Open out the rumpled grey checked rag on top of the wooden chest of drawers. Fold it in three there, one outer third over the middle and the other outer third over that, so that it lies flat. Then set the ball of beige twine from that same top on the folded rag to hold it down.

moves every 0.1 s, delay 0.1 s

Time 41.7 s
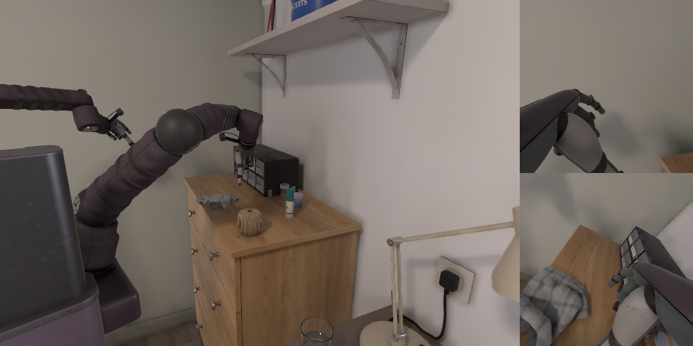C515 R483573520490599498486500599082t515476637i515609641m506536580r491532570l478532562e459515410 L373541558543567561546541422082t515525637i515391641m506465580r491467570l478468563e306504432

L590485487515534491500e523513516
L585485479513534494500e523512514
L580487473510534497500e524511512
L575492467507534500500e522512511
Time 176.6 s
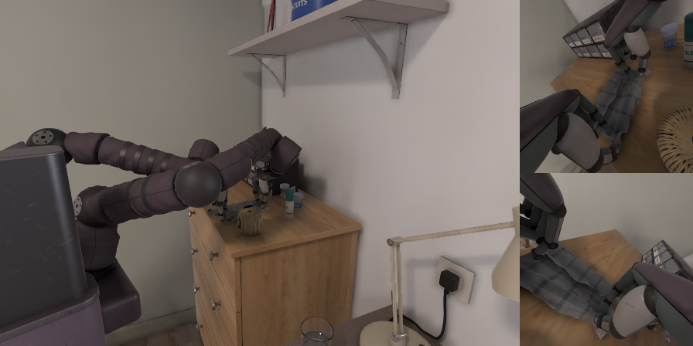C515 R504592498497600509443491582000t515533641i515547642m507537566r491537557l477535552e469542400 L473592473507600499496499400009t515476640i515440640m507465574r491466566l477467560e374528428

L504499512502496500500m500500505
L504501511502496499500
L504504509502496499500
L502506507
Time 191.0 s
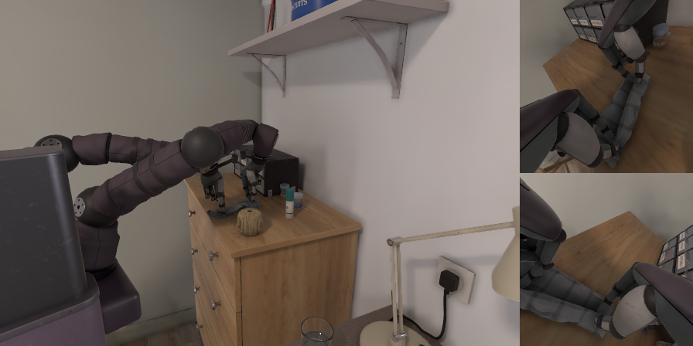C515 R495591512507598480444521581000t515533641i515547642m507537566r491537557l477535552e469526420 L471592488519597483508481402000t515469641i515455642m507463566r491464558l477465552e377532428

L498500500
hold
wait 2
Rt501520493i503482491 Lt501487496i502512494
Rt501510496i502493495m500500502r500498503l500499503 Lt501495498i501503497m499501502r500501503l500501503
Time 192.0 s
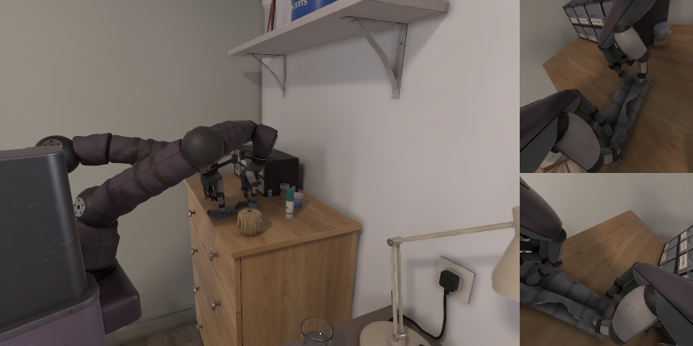C515 R495592512508598480444521581011t515523640i515562641m507536573r491533565l478533558e469526420 L471592488519597482508481402013t515479640i515438641m506464574r491467565l478467559e377532429

Rt500495500i500504500m500499506r500499504 Lm500501505
Rl500499502 Lr500501502
hold
hold
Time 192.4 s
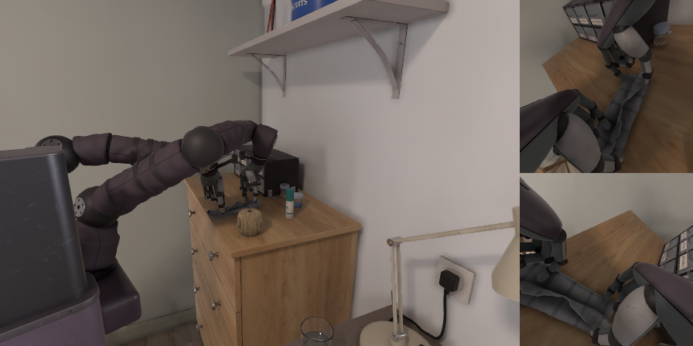C515 R495592512508598480444521581024t515514640i515570641m507535579r491532570l478532562e469526420 L471592488519597482508481402024t515486640i515430641m506465579r491468570l478468562e377532429

hold
R499498500 L498498499
R499497500501500500500 L499497499
R499495499502500501500 L499495499502500500500
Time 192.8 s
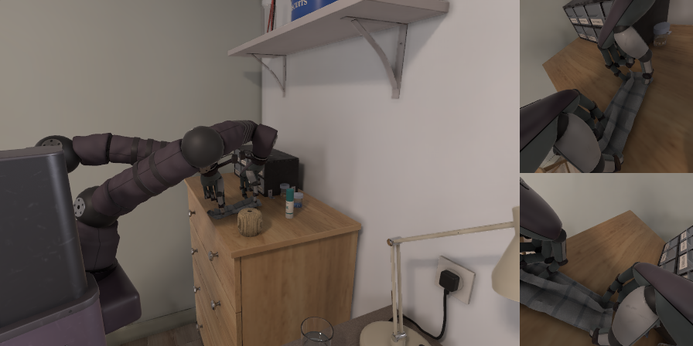C515 R495592512508598480444521581024t515514640i515570641m507535580r491532570l478532562e469526420 L471592488519597482508481402024t515486640i515430641m506465580r491468570l478468562e377532428

R499493498503499502500 L500493499503499500500
R499492497504499503500 L501491499505499500500
R499491496505499504500 L502490499506499500500
R499492496506499504500 L503490499507499501500
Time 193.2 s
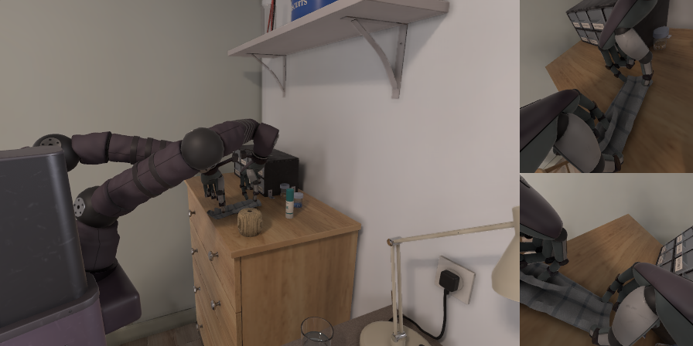C515 R495590512506598483443517581024t515514640i515570641m507535580r491532570l478532562e469526419 L472590488519597486509484402024t515486640i515430641m506465580r491468570l478468562e377531428

R499492496507499505500 L503491498508499501500
R499494496507498505500 L503493497508499501500
R499495496507498505500 L503495498508498500500
R499496496506499504500 L502496499507498500500
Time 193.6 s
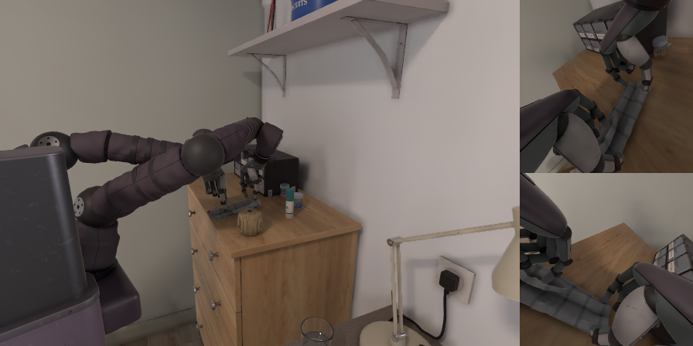C515 R494588511501600490442508581024t515514640i515570641m507535580r491532570l478532562e470529415 L473588488518598494510492401024t515486640i515430641m506465580r491468570l478468562e378529425

R499497497505499504500 L502497499506499500500
R498498498 L501498499
R498499499502499502500 L500499499503500500500
hold
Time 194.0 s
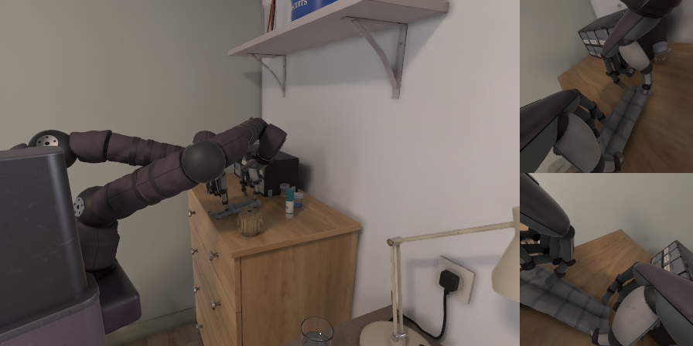C515 R494587510497600496441502580024t515514640i515570641m507535580r491532570l478532562e470532413 L474587488518598500511498401024t515486640i515430641m506465580r491468570l478468562e379528423

R499499500501500500500
hold
hold
hold
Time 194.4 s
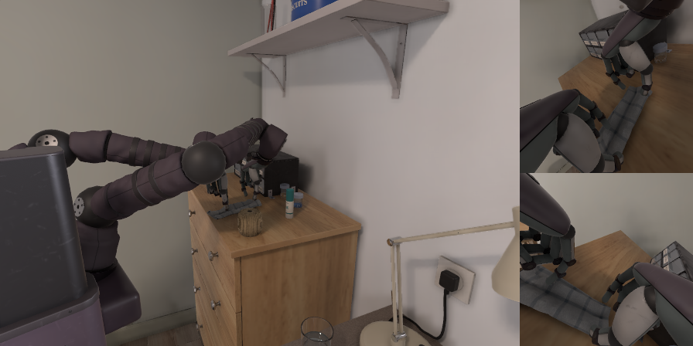C515 R494587510496600497440500580024t515514640i515570641m507535580r491532570l478532562e470533412 L474587488518598501511499401024t515486640i515430641m506465580r491468570l478468562e379528423

R501500502t500505500i500495500 L496501501
R503502505501500501500 L493502503501501500500
R505503507t500505500i500495500 L490504505501502501500e492498507
R506504508t500501500i500499500 L490505505
R505505507501500501500t500505499i500495498m500500499r500500499l500500499 L491506504501502500500
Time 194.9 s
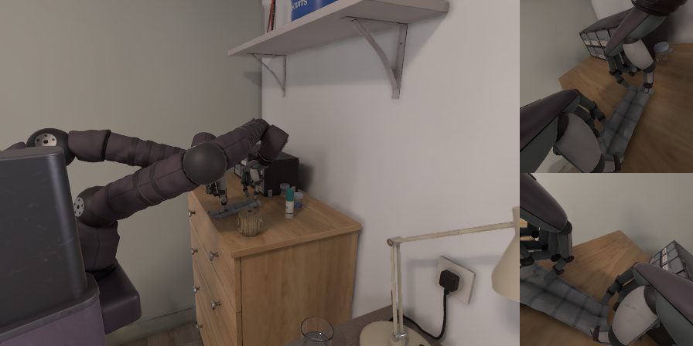C515 R495588511496600497440500580017t515518640i515565641m507535580r491532570l478532562e471534413 L473588489517598502511500401024t515486640i515430641m506465580r491468570l478468562e378527424

R505507506t500502500i500498500m500501500r500500501l500500501 L492507504501502500500
R503509504501500501500t500505499i500495499m500500499r500500499l500500499 L493508503
R501510503t500499500i500502501m500500501r500500501l500500501 L496509502
R500510501501500500500i500501500 L497509500
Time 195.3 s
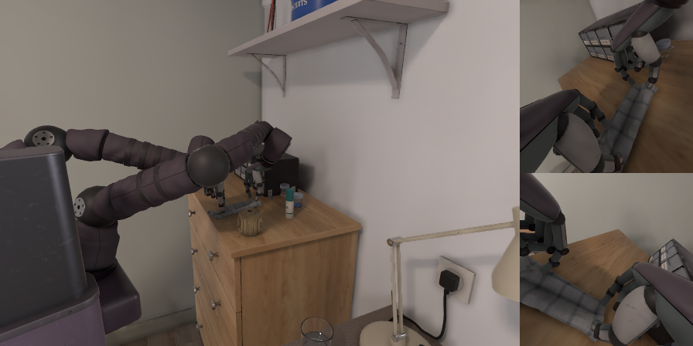C515 R497590513494600498440498580012t515522639i515562640m507535579r491532570l478532562e473536415 L471590490517599503509501400024t515486640i515430641m506465580r491468570l478468562e375526425

R499509501i500502501 L498508500
R499507500 L498507500
R498506500e503507501 L498506500
R498504500
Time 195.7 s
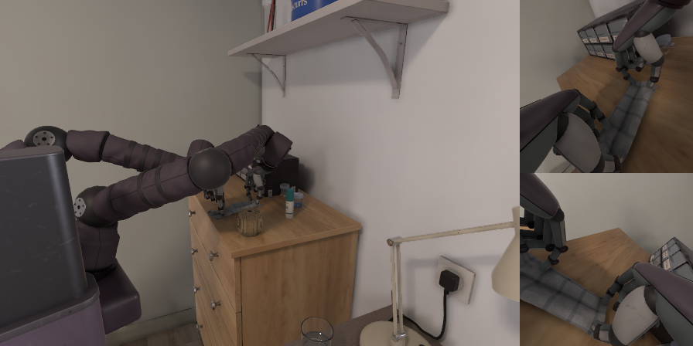C515 R498593514494600499440497580013t515521639i515563641m507535580r491532570l478532563e473538415 L471593490517599503508501400024t515486640i515430641m506465580r491468570l478468562e375526426

hold
hold
hold
R499501500 L499500500
L499501500
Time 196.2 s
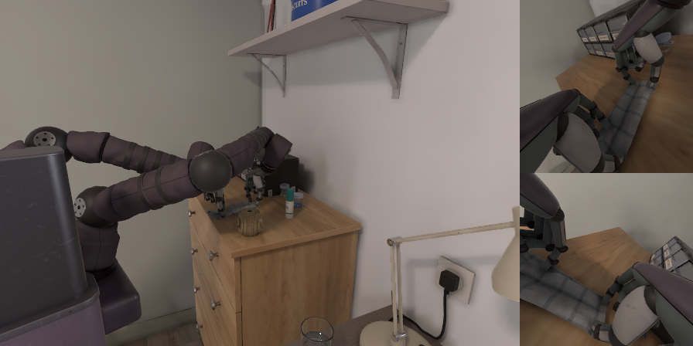C515 R498594514494600499440497580013t515521639i515563641m507535580r491532570l478532563e474539415 L471594490517599503508501400024t515486640i515430641m506465580r491468570l478468562e375526426

R499502500 L499502500
R498499500 L498500500
R498493500 L498493500
R497486499 L496486499
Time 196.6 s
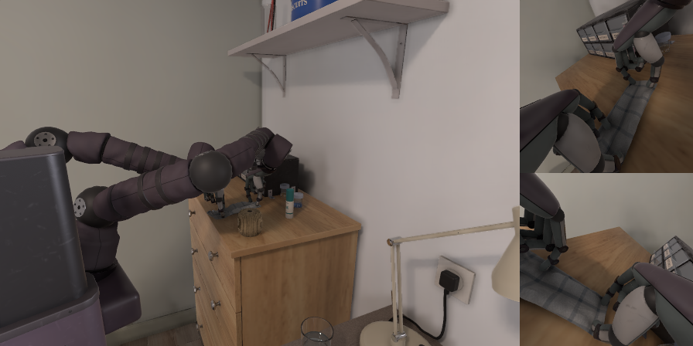C515 R498595514494600499440497580013t515521639i515563641m507535580r491532570l478532563e474539415 L471595490517599503508501400024t515486640i515430641m506465580r491468570l478468562e375527426

R493483495 L491482496500499499500
R487484490 L484484492499498499500
R483490486 L479490489
R481497485 L476497488498498500500
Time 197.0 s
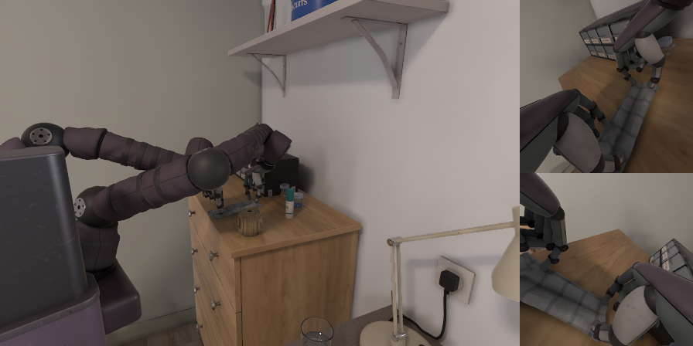C515 R496591512494600499440497580013t515521639i515563641m507535580r491532570l478532563e473537414 L469590489517598503509501400024t515486640i515430641m506465580r491468570l478468562e373523425

R484506487 L480506490498498500500
R488512491 L485513492
R493514495 L491515496e496501505
R496512498 L495512498
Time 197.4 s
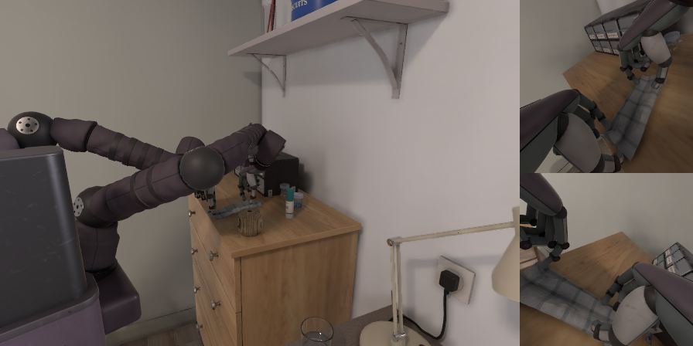C515 R491592508495600499440498580013t515521639i515563641m507535580r491532570l478532563e470536408 L463591486517598501511499401024t515486640i515430641m506465580r491468570l478468562e368518425

R498508499 L497507499
hold
hold
hold
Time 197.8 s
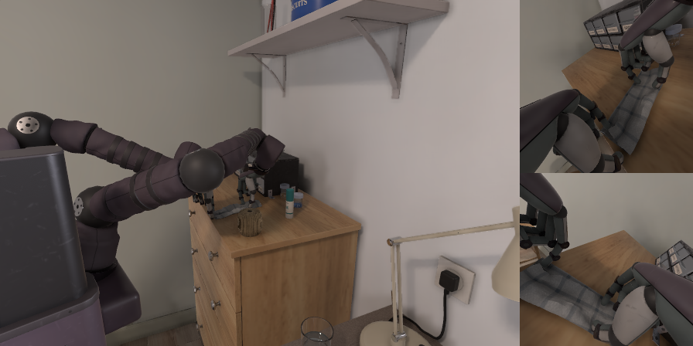C515 R491595508494600499440497580013t515521639i515563641m507535580r491532570l478532563e470537407 L462594485517598501511499401024t515486640i515430641m506465580r491468570l478468562e367518426

R498501500 L499502500
L499502500
Rt499500501 L499502500
R499500500 L499500500
R499494500 L499494500
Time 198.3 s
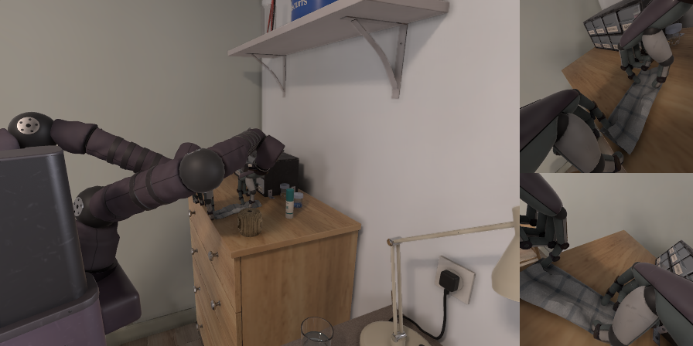C515 R491595508495600499440498580013t515521639i515563641m507535580r491532570l478532563e470537407 L462595485517598501511499401024t515486640i515430641m506465580r491468570l478468562e367518426

R500487501 L500486501i500501500
R503482502 L505481504
R507481504 L511480508501500500500
R512486506 L517487512
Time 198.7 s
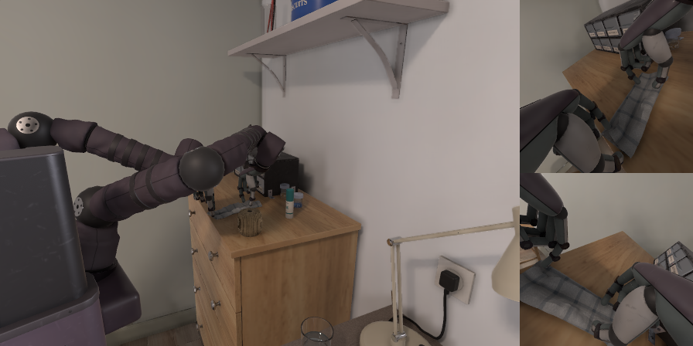C515 R492591508494600499440498580013t515521640i515563641m507535580r491532570l478532563e470536408 L463591486517598501511499401023t515486640i515431641m506465580r491468570l478468562e368518426

R515493508 L522493515502500500500
R516499508 L523499516i500499500
R516504508501500500500 L523504515502500500500
R512510506 L516511511
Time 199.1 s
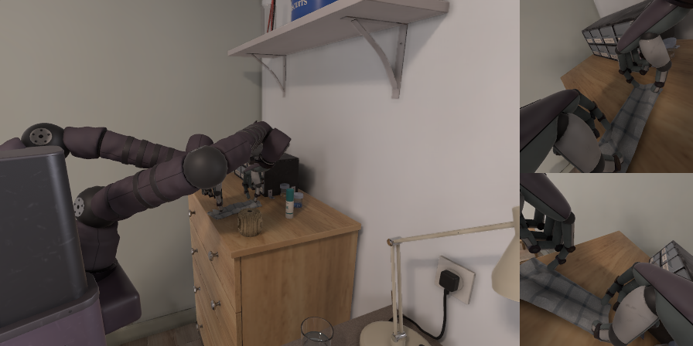C515 R497589510494600499440497580013t515521640i515563641m507535580r491532570l478532563e471536412 L470589490517599502511501401023t515486640i515431641m506465580r491468570l478468562e374524425

R507516503 L509516507
R502516501e506513503 L503516503
R499513501500500500500 L500513501
hold
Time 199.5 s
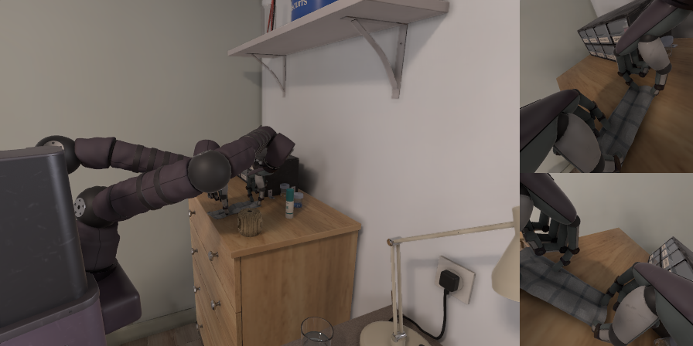C515 R499594511494600500440497580013t515521640i515563641m507535580r491532570l478532563e473539414 L474594493517599503511501401024t515486640i515430641m506465580r491468570l478468562e380532425

R499503500
hold
R499500500 L498500500t499499500
R499491500 L498491500
R498481499t501500500 L497481500
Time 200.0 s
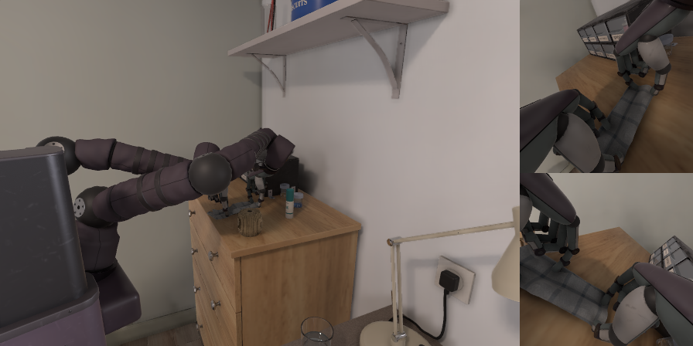C515 R499595511494600500440497580013t515521640i515563641m507535580r491532570l478532563e474540414 L474595493517599504511502401024t515486640i515430641m506465580r491468570l478468562e380532425

R496471496 L492470498
R493465492 L487465495
R491466490 L482465493e483475500
R491470490 L482470493e483477501
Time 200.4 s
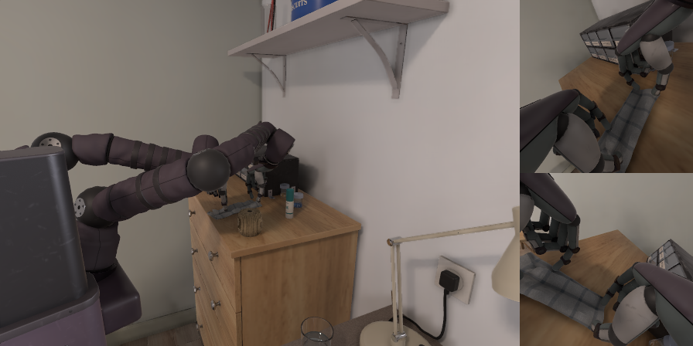C515 R499588511494600500441497580013t515521640i515563641m507535580r491532570l478532563e472537413 L472588492517599504511502401023t515485640i515430641m506465580r491468570l478468562e378529424

R493480492 L486480495e487485501
R495488496 Le494493501
L496496499
hold
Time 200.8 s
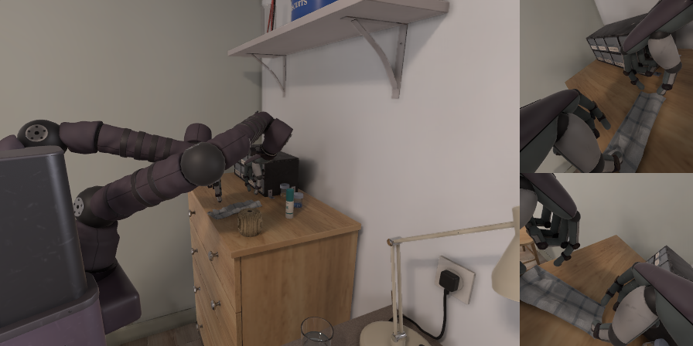C515 R497581508494600500440497580013t516521640i515563641m507535580r491532570l478532563e470534411 L468581491517598504511502401023t515485640i515430641m506465580r491468570l478468562e373522424

hold
hold
L495506493499501500500
L491513486497503499500
L488520480495505499500
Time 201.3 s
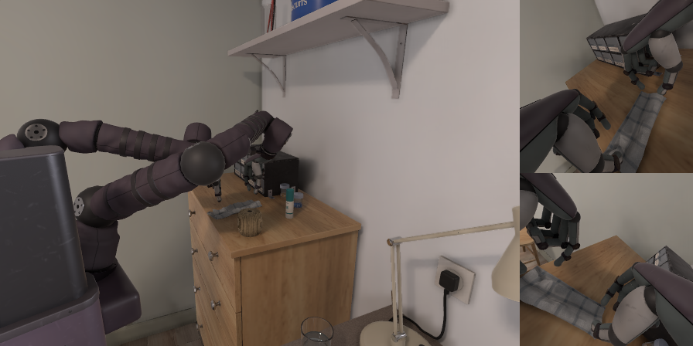C515 R497580508494600500440497580013t516521640i515563641m507535580r491532570l478532563e470533411 L468581490517599503511502401023t515485640i515430641m506465580r491468570l478468562e373522424

L486523479494505499500
L488527482495504500500
L491527487496503500500
L495523493
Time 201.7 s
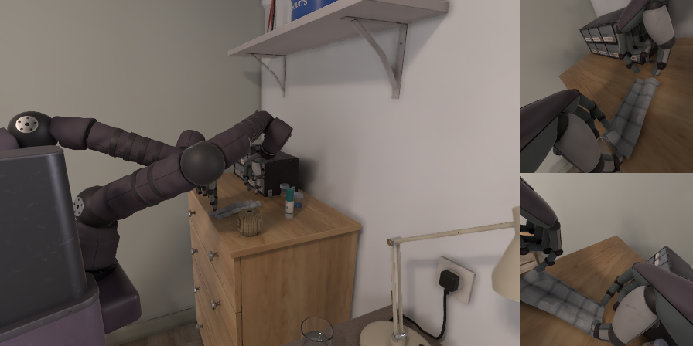C515 R497580508494600500440497580013t516521640i515563641m507535580r491532570l478532563e470533411 L465588484518598498506496400023t515485640i515430641m506465580r491468570l478468562e367517426

L497517497
L496510500
L496506502
L496502503
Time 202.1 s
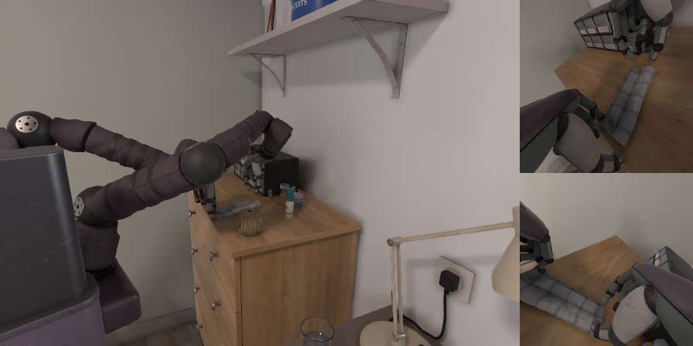C515 R497581508494600500440497580013t516521640i515563641m507535580r491532570l478532563e470533411 L464594482517598495505494400023t515485640i515430641m506465580r491468570l478468562e367518426

hold
hold
hold
hold
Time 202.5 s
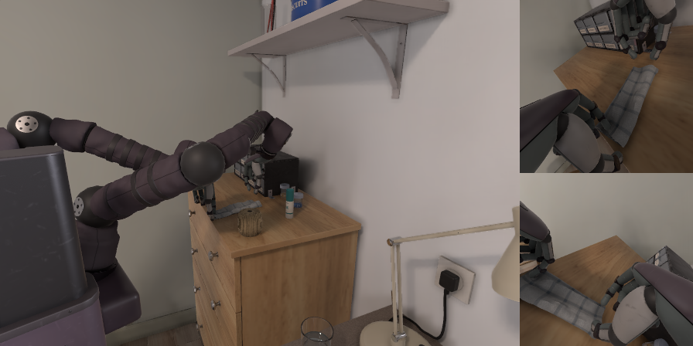C515 R497581508494600500440497580013t516521640i515563641m507535580r491532570l478532563e470533411 L463594483517598495505495400022t515485640i515432640m506465580r491468570l478468562e366518427

Re503507501
Re506514500
Re509521500
Re509522500 L498498500i499498501
R499498500 L498488500i499497501
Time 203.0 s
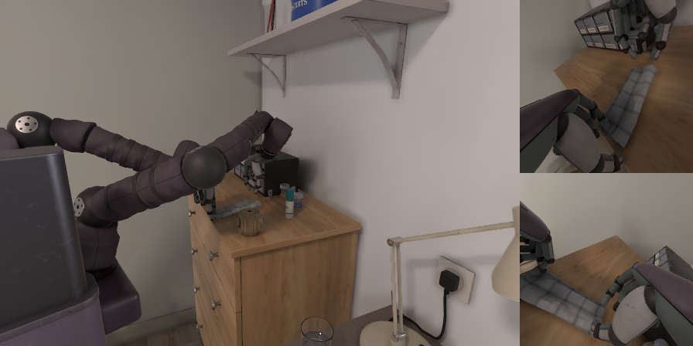C515 R497580508494600500440497580013t516521640i515563641m507535580r491532570l478532563e471536410 L463594483517598495505495400022t515485640i515432640m506465580r491468570l478468562e366518427

R499496500e502502503 L495475501
R499494500 L488459503500499500500e487488499
R498491500 L476449507500498500500i500501500
R498491500 L462450511501497500500
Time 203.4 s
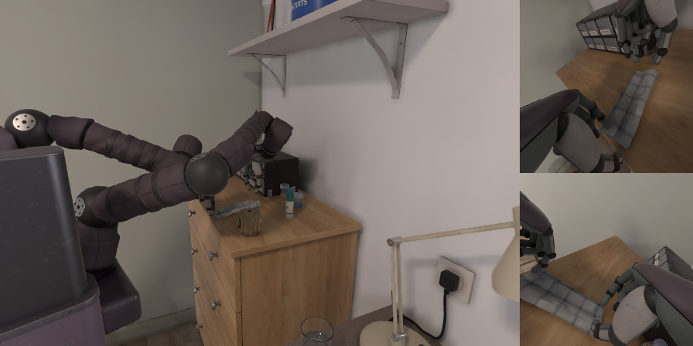C515 R497580508494600500440497580013t516521640i515563641m507535580r491532570l478532563e472539410 L462589483517598495505494400023t515485640i514429641m506465580r491468570l478468562e365516426

R498490500 L450456514501496501500
R499490500 L442463516501495501500
R499490499 L438467518501495501500
R498490496 L435470519501494501500
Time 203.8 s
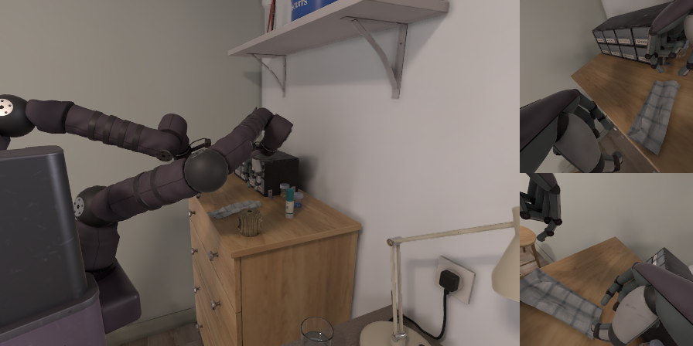C515 R497577508494600500441497580013t516521640i515563641m507535580r491532570l478532563e472537411 L449574487517599497509496400023t515485640i514430641m506465580r491468570l478468562e354507425

R498489491500502500500 L434473519501494501500e455479494
R497487482500504499500 L433478519501494502500
R496485472500506499500 L432483519501495502500
R496483462500508498500 L431487519501495502500
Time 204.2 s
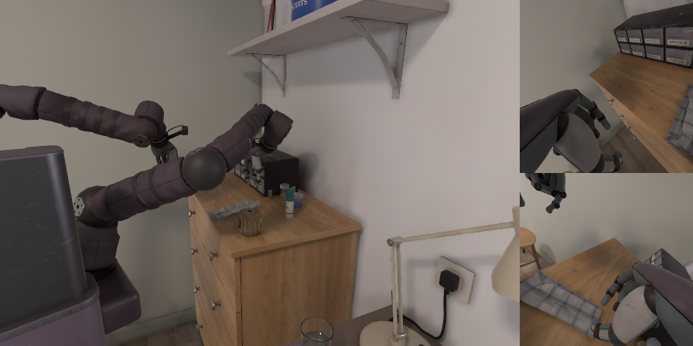C515 R497574505494600500442497581013t516521640i515563641m507535580r491532570l478532563e471536409 L429566493516599500515497401023t515485640i514430641m506465580r491468570l478468562e339499423

R496482454500510498500 L430491519501494501500
R495481447500511498500 L431493519501494501500
R495483442500512498500 L435494518501494501500
R494487436499513498500 L447495515e473494494
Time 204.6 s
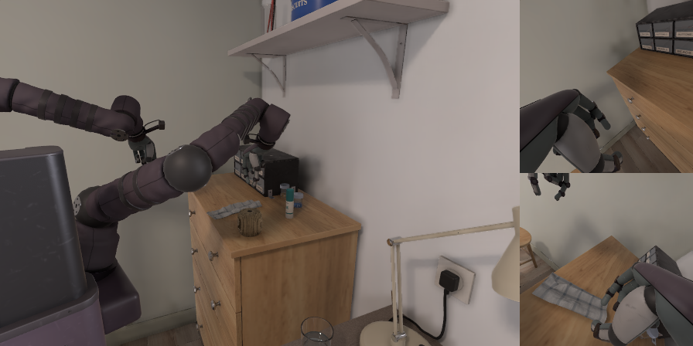C515 R496569492496600501450498587013t516521640i515563641m507535580r491532570l478532563e464533396 L408562500515599502521499402023t515485640i514430641m506465580r491468570l478468562e326494419

R494492433499514498500 L461496511500497501500e480497496
R494496431499514498500e451494450 L477498506500498501500e489499499
R494500434499514498500e450493456
R495501443499512498500e459501463
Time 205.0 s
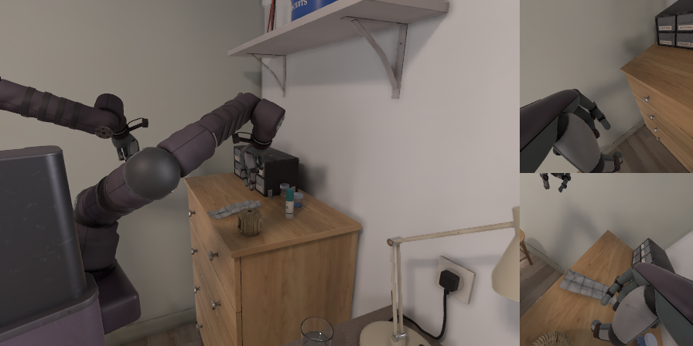C515 R494566472499600501463499593013t516521640i515563641m507535580r491532570l478532563e451531380 L394561504514599503525499403023t515485640i514430641m506465580r491468570l478468562e319492417

R495502456499509499500e473511472
R497501473e486513482
Re495509491
hold
